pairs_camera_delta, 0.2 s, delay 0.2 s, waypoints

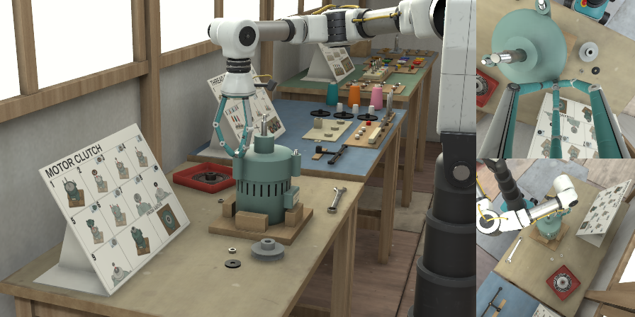R -1 -16 1681, -1 96 29, -49 25 -83, 13, tips 0 -13 199, 11 6 200, -10 7 200. Base. Camera 696, 1 -96 -29

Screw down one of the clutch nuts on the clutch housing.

position x=+0 y=-2 z=-1 rotation rx=+0.2 ry=-10.1 rz=-3.2 grip=+1 thumb thumb_x=+0 thumb_y=-1 thumb_z=+0 index index_x=+1 index_y=+0 index_z=+0 middle middle_x=-1 middle_y=+1 middle_z=+0 | base forward=+0 left=+1 turn_left=+0.0
